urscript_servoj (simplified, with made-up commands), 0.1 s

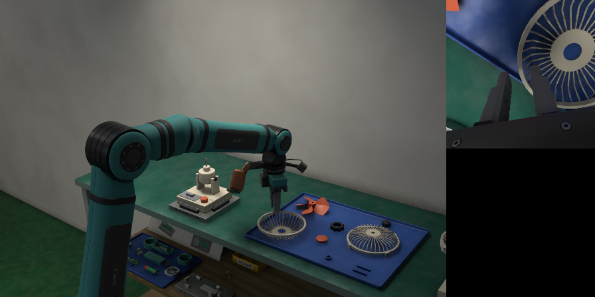R joints -5 10 99 0 71 -147, 735 63 57, 0 0 -100, -48 -88 0, 24. Camera -291 -1006 863, 57 73 -38, 78 -63 -5
servoj([-0.0826, 0.1752, 1.7336, 0.0058, 1.2362, -2.5584])
rq_move(200)

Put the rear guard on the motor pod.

servoj([-0.0826, 0.1798, 1.7518, 0.0063, 1.2132, -2.5587])
